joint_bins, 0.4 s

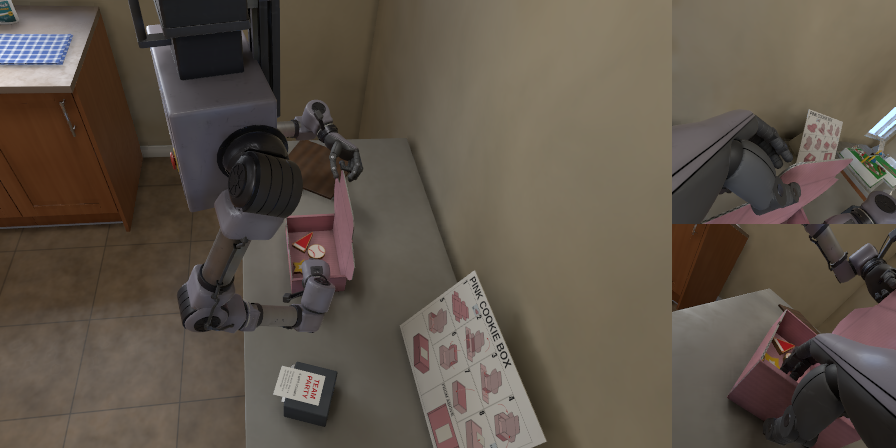R joints -29 -1 88 -121 57 70, 203 -48 46, 10 20 -98, 25 94 22, 52, tips 14 13 124, 24 80 125, 5 80 125, -11 39 62, -27 38 59. L joints -6 21 89 -85 75 164, 360 129 279, -40 -84 -37, -91 42 2, 26, tips 15 -26 124, 22 -67 125, 5 -67 125, -11 -40 66, -27 -38 60. Torso joints 629. Base. Camera -99 -780 1252, 29 58 -76, 93 -36 8

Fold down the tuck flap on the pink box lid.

128 128 128 128 128 128 139 128 128 128 128 128 128 128 128 128 128 129 130 128 128 128 128 127 129 127 128 129 39 128 125 128 127 133 128 128 132 128 128 128 128 128 128 128 128 128 128 128
